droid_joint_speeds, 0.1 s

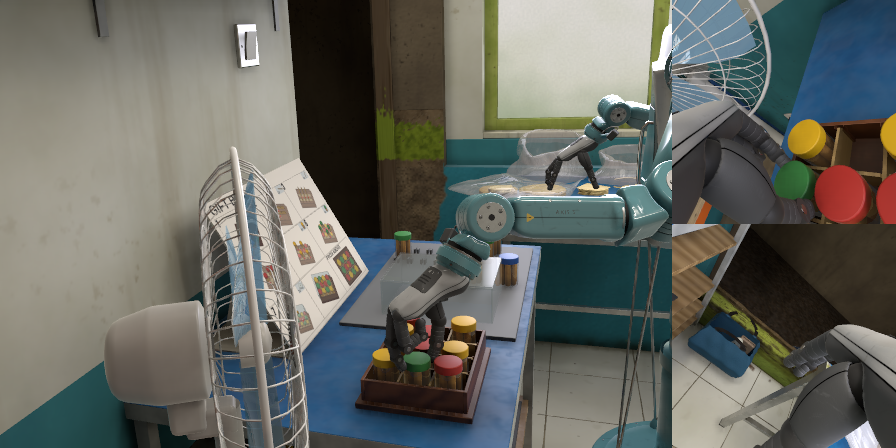R joints -26 42 16 144 32 -76 26, 316 -333 869, -6 0 -100, 100 0 -6, 96, tips 15 -12 123, 21 106 124, 4 106 125. L joints 14 54 16 67 33 -60 26, 429 713 854, 1 1 -100, -64 -77 -1, 21, tips 15 -21 124, 15 -70 125, 6 -45 62. Torso joints 308. Base. Camera 160 1509 1300, 41 -87 -28, -91 -41 -6

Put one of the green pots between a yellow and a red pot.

[0.00, 0.00, 0.00, 0.00, 0.00, 0.00, 0.00, 0.00, 0.000, 0.000, 0.000, 0.000, 0.000, 0.000, 0.000, 0.000, 0.000, 0.00, 0.00, 0.00, 0.00, 0.00, 0.00, 0.00, 0.94, -0.003, 0.063, 0.010, -0.004, -0.057, 0.018, 0.000, 0.000, 0.000, 0.000, 0.000, 0.000, 0.00]
